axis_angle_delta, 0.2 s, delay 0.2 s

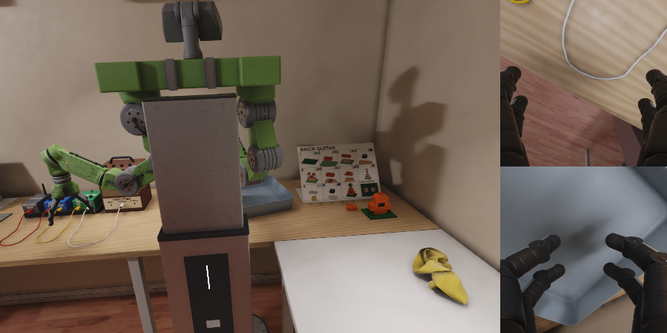R 438 -104 129, 6 -7 -100, 65 76 -1, 46, tips 19 -31 147, 18 31 147, -18 31 147, -18 -30 146. L 155 568 135, 0 0 -100, 51 -86 0, 126, tips 18 74 147, 18 -74 147, -18 -74 147, -18 74 147. Base. Camera -912 -101 673, 94 -6 -33, -8 -100 -4

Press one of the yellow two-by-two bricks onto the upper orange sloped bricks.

right position: -2.5 12.2 -1.2; rotation: 0.07 -0.01 1.00 10.0; gripper: 4.6; thumb: 0.0 -0.1 0.0; index: 0.0 0.0 0.0; middle: 0.0 -0.1 -0.1; ring: 0.0 0.0 0.0
left position: 0.0 0.0 0.0; rotation: -0.80 -0.59 0.07 0.1
base: 0.0 0.0 0.0
